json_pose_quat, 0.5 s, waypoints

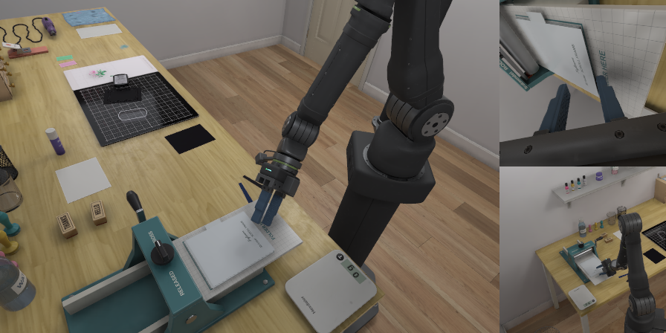R 322 -339 99, 72 -23 -66, -50 49 -71, 38. Camera 754 -318 671, -72 -10 -69, -19 98 6
{"arm": {"position": [0.322, -0.339, 0.099], "rotation": [0.295, -0.411, 0.812, -0.291], "gripper": 0.038}}

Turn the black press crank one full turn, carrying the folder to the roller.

{"arm": {"position": [0.313, -0.387, 0.152], "rotation": [0.282, -0.411, 0.844, -0.199], "gripper": 0.042}}
